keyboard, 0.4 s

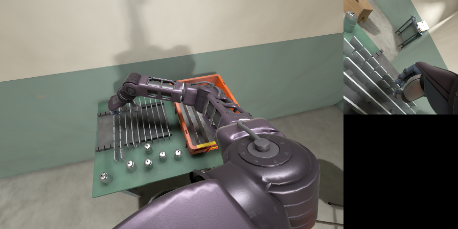R -231 527 365, -4 98 20, -97 1 -22, 14, tips 12 26 105, 20 52 105, 6 53 105, -8 34 55, -18 33 50. Base. Head -33 56. Camera 659, 0 83 56, 100 0 0

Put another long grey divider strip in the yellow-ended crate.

> a46 f29 s7
